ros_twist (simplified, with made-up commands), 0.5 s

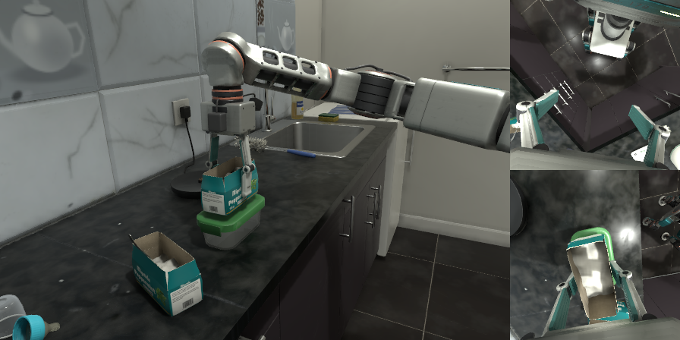R 608 -610 118, 4 4 -100, -71 70 0, 65. L 396 -65 321, 0 0 -100, 0 100 0, 144. Camera 748 110 405, -25 -91 -33, -96 28 -4

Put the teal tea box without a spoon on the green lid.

right_twist: {linear: {x: 0.000, y: 0.001, z: -0.015}, angular: {x: 0.00, y: 0.00, z: 0.00}}
right_gripper: {position: 0.063}
left_twist: {linear: {x: 0.000, y: 0.000, z: 0.000}, angular: {x: 0.00, y: 0.00, z: 0.00}}
left_gripper: {position: 0.144}
